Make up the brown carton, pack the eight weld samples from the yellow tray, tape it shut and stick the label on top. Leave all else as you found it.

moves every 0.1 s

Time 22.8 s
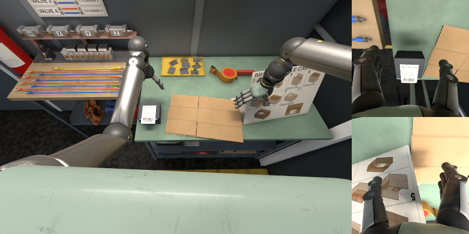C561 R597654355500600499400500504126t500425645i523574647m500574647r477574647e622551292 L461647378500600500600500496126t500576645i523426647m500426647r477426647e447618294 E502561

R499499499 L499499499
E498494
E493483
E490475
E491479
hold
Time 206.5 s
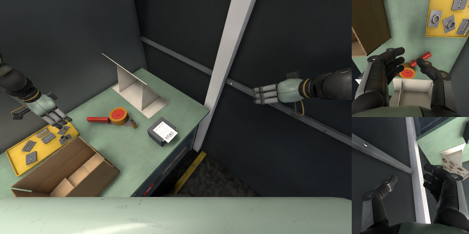C555 R588605351474576560406495466059t500460645i523537646m500537646r477538646e644560244 L367635338508600500430505571026t500523645i523479647m500479647r477479646e359544268 E500555

L461526479499499501500
L462526480499499501500
L462526479499499501500
L461527479499499501500
L462526479498499501500
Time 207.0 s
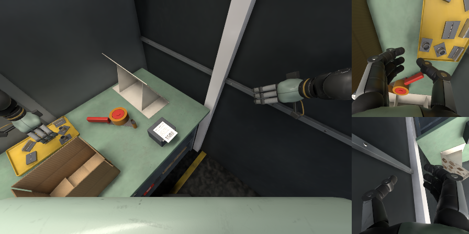C555 R588605351474576560406495466059t500460645i523537646m500537646r477538646e644560244 L346650328507600497428507570026t500523645i523479647m500479647r477479646e357550263 E500555

L461526479498498502500
L464524481
L478514487
L493503495
hold
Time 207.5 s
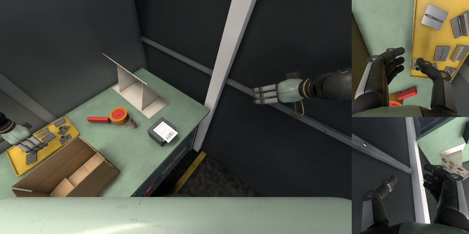C555 R588605351474576560406495466059t500460645i523537646m500537646r477538646e644560244 L331660320505600496427507568026t500523645i523479647m500479647r477479646e357553264 E500555

hold
hold
hold
L500512497499499500500t500499500i500501500m500501500
L499524494499498500500t500494498i500503499m500504499r500503499
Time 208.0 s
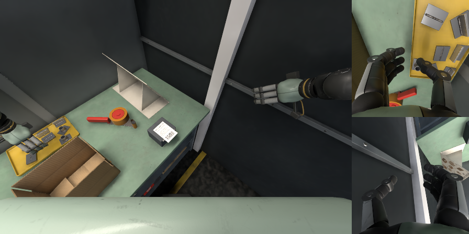C555 R588605351474576560406495466059t500460645i523537646m500537646r477538646e644560244 L331662320505600495427507568026t500523645i523479647m500479647r477479646e357554265 E500555

L499528493500497500500t500498500i500502500m500502500r500501500
L499527494t500496499i500502499m500502499r500501500
L500529496500499500500t500490497i500505499m500505498r500505499e506518509
L500531497t500501500i500501500m500499500r500501500
L500524498i500499501m500499501
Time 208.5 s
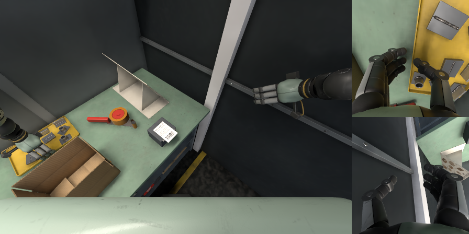C555 R588605351474576560406495466059t500460645i523537646m500537646r477538646e644560244 L331679318506600494425508565014t500515643i523483646m500484646r477483646e360563270 E500555

L500513500r500499501
L501505500
hold
Lt500501501
Lt500501501
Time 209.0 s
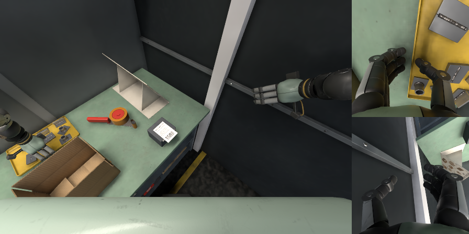C555 R588606351474576560406495466059t500460645i523537646m500537646r477538646e644560244 L330682318505600495425508565021t500520644i523482647m500482647r477481647e361565272 E500555

Lt500500501i500502500m500502500r500502500
L500500499t500497501i500506500m500506500r500505500
L499500500t500496501r500505500
L498500500500500500500t500495500i500506500m500506500r500505500
L499500500t500495500i500506500m500506500r500505500
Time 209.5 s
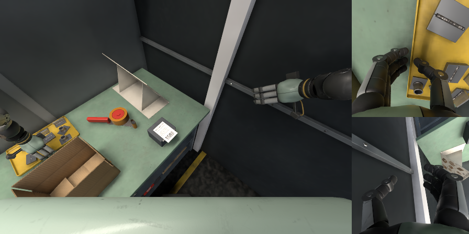C555 R588606351474576560406495466059t500460645i523537646m500537646r477538646e644560244 L330682318505600495425507565010t500516645i523488647m500488647r477487647e361565272 E500555

Lt500495500i500506500m500506500r500505500
Lt500495500i500506500m500506500r500506500
Lt500495500i500506500m500505500r500506500
Lt500495500m500501500r500505500
Lt500499500i500502499m500502499r500501499
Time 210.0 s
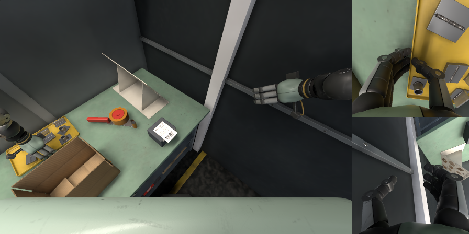C555 R588606351474576560406495466059t500460645i523537646m500537646r477538646e644560244 L330682318505600495425507565000t500511645i523494648m500493648r477493648e361565272 E500555

L502499496t500487494i500508496m500509496r500507497
L505499492t500476485i500514492m500516492r500514493
L510499487t500467477i500518490m500519490r500517491
L514498481i500516491m500516491
L517498476
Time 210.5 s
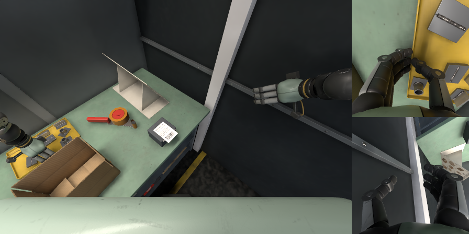C556 R588605350474576560406495466059t500460645i523537646m500537646r477538646e644560243 L334682313505600495425507565000t500510644i523496646m500496646r477495646e359563266 E500555

L519498474t500469479
L520498473
L519498474
L519498475
L518498476
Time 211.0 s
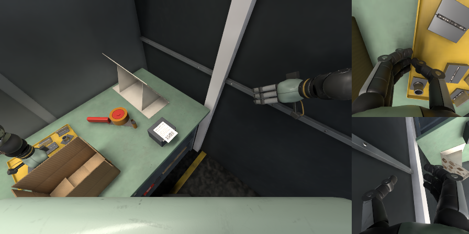C555 R588605351474576560406495466059t500460645i523537646m500537646r477538646e644560243 L343682301505600495425507565000t500510644i523496646m500496646r477495646e355559253 E500555

L514498481
L510498486
hold
hold
L502497497
hold
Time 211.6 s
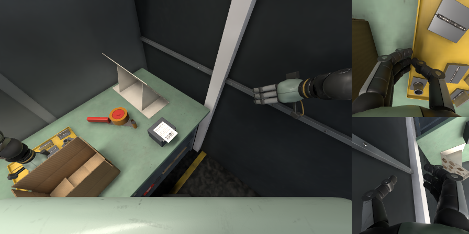C555 R588605351474576560406495466059t500460645i523537646m500537646r477538646e644560243 L346682298505600495425507565000t500510644i523496646m500496646r477495646e354558248 E500555

Lt500475485i500512494m500512494r500511494
Lt500491496i500504498m500504498r500504498
L502498496t500501500i500499500m500499500r500499500
hold
L502498497i500499500m500499500r500499500
Lt500499499i500499500m500499500r500499500
Lt500501499i500497500m500497500r500497500
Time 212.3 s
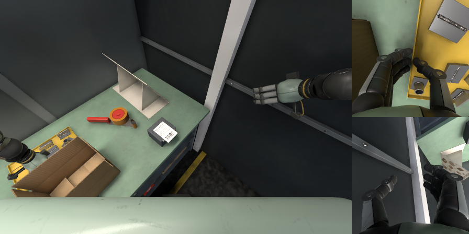C555 R588606351474576560406495466059t500460645i523537646m500537646r477538646e644560244 L346682297505600495425507565003t500514645i523495646m500494646r477494646e354558248 E500555

Lt500505499i500491500m500491500r500492500
Lt500507499i500489500m500489500r500490500
Lt500507499
Lt500504500i500495501r500495501
Lt500500501
Lt500498500
hold
